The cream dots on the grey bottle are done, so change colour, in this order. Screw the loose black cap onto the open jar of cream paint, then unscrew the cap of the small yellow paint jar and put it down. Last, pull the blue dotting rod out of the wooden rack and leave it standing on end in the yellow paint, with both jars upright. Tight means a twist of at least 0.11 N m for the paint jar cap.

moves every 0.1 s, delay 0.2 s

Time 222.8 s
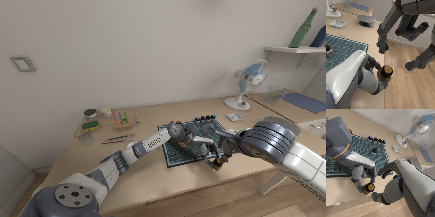C534 R557592310500600500538500593046t515516625i524577626m506577626r490540566l479539559e597568246 L556612312542563435416500446016t514475624i515432625m507455562r490457556l478458551e456601303

hold
hold
hold
hold
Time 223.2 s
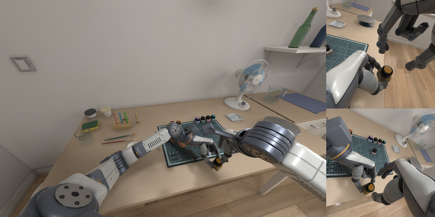C534 R557592310500600500538500593046t515516625i524577626m506577626r490540566l479539559e597568246 L556612312542563435416500446016t514475624i515432625m507455562r490457556l478458551e456601303

hold
hold
hold
hold
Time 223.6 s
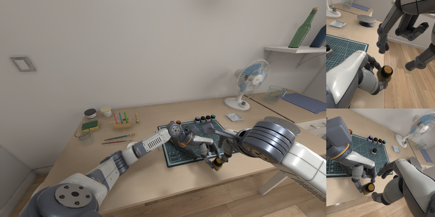C534 R557592310500600500538500593046t515516625i524577626m506577626r490540566l479539559e597568246 L556612312542563435416500446016t514475624i515432625m507455562r490457556l478458551e456601303

hold
hold
hold
hold
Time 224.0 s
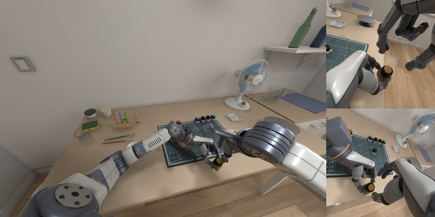C534 R557592310500600500538500593046t515516625i524577626m506577626r490540566l479539559e597568246 L556612312542563435416500446016t514475624i515432625m507455562r490457556l478458551e456601303

hold
hold
hold
Lt505462484
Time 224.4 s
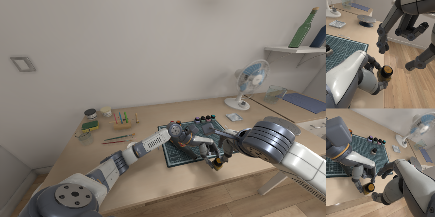C534 R557592310500600500538500593046t515516625i524577626m506577626r490540566l479539559e597568246 L556612312542563435416500446016t514475624i515432625m507455562r490457556l478458551e456601303

hold
hold
hold
hold
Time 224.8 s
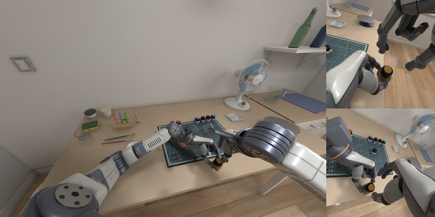C534 R557592310500600500538500593046t515516625i524577626m506577626r490540566l479539559e597568246 L556612312542563435416500446016t514475624i515432625m507455562r490457556l478458551e456601303

hold
hold
hold
hold
